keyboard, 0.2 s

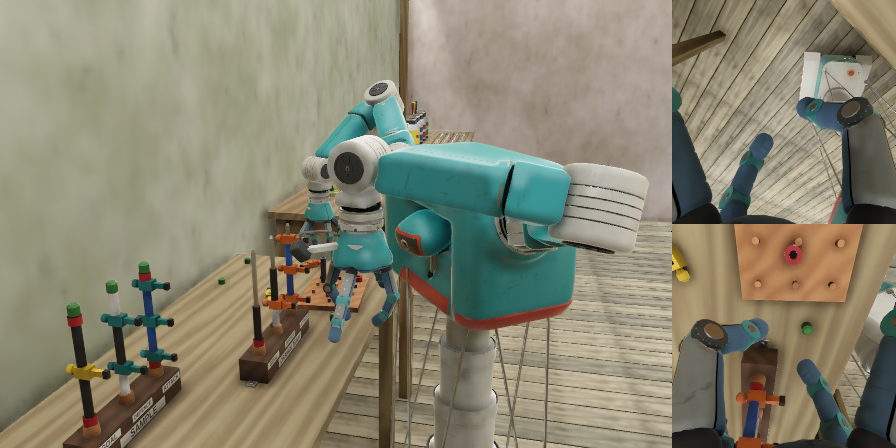R -55 536 1648, 1 100 0, 59 -1 -81, 36, tips 0 -25 123, 96 0 109, 0 25 123, -92 0 112. L 28 361 790, 0 100 0, -92 0 39, 30, tips 0 22 123, 96 0 109, 0 -22 123, -96 0 108. Base. Camera 728, -1 28 96, 100 2 0

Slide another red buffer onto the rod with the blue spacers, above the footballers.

R> d10 f33 w23 q8
